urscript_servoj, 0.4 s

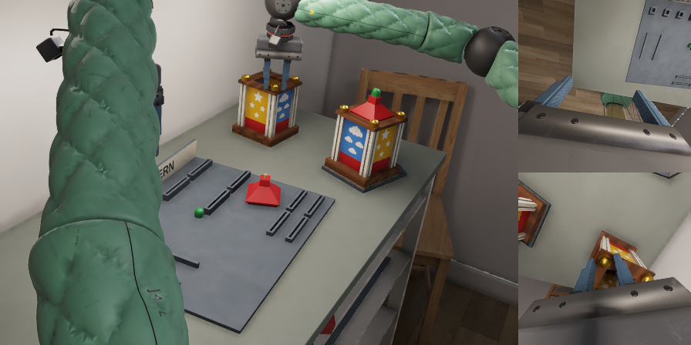R joints 104 50 -95 79 -83 97 -95, 900 -424 167, 0 0 -100, 83 55 0, 33. L joints 118 59 -90 105 111 -109 49, 687 361 340, 0 0 -100, 0 -100 0, 110. Torso joints 530. Base. Camera 216 852 709, 42 -77 -48, -85 -52 8
servoj([1.8077, 0.8680, -1.6530, 1.3717, -1.4475, 1.6900, -1.6518]) # right
rq_move(178) # right
servoj([2.0662, 1.0361, -1.5721, 1.8245, 1.9290, -1.9070, 0.8497]) # left
rq_move(0) # left
set_torso([0.530])
set_base([0.000, 0.000, 0.0000])

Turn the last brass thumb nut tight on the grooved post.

servoj([1.7861, 0.8691, -1.6176, 1.3715, -1.4628, 1.7045, -2.5414]) # right
